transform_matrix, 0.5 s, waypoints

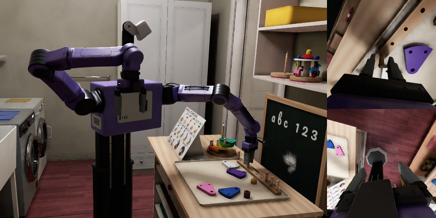R 386 -175 1259, 0 0 -100, 0 -100 0, 94. L 337 660 856, 0 0 -100, 8 -100 0, 36. Base. Camera 1365 -740 1505, -79 58 -21, 59 81 3
right matrix: 1.000 0.001 0.000 0.386 0.001 -1.000 0.000 -0.175 0.000 0.000 -1.000 1.259; gripper: 0.094
left matrix: 0.997 0.079 -0.003 0.337 0.079 -0.997 -0.002 0.660 -0.003 0.002 -1.000 0.856; gripper: 0.036
base: 0.000 0.000 0.000

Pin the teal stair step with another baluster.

left matrix: 0.997 0.079 -0.002 0.336 0.079 -0.997 -0.001 0.659 -0.002 0.001 -1.000 0.853; gripper: 0.000
